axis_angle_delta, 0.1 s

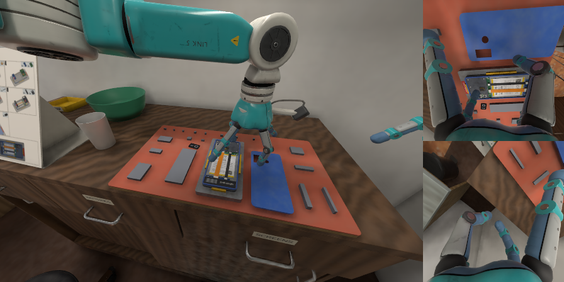R 401 -298 146, 1 0 -100, 100 2 1, 12, tips 0 -13 123, 96 0 108, 0 12 123, -96 0 109. L 440 -4 67, 0 0 -100, -75 -67 0, 84, tips 0 50 123, 96 0 109, 0 -47 123, -95 0 110. Base. Camera 161 19 292, 78 18 -60, 22 -98 0

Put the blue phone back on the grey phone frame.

right position: 0.0 0.0 0.0; gripper: 1.2; thumb: 0.0 0.0 0.0; index: 0.0 0.0 0.0; middle: 0.0 0.0 0.0; ring: 0.0 0.0 0.1
left position: -1.1 -1.8 0.0; rotation: 0.00 0.01 1.00 15.0; gripper: 7.9; thumb: 0.0 -0.1 0.0; index: -0.1 0.0 0.0; middle: 0.0 0.8 0.0; ring: 0.0 0.0 0.0
